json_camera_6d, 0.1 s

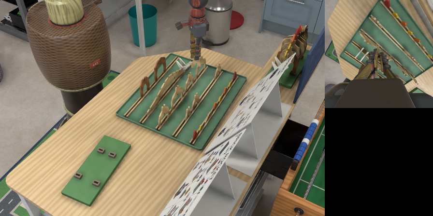R 151 -235 1654, 4 71 70, 25 67 -70, 5. Base. Camera 1171, -3 -71 -71
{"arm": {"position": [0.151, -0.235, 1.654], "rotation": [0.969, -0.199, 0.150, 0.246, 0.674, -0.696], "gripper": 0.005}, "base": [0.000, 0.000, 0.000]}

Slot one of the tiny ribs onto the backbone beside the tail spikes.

{"arm": {"position": [0.135, -0.240, 1.660], "rotation": [0.996, -0.079, 0.039, 0.083, 0.702, -0.707], "gripper": 0.000}, "base": [0.000, 0.000, 0.000]}
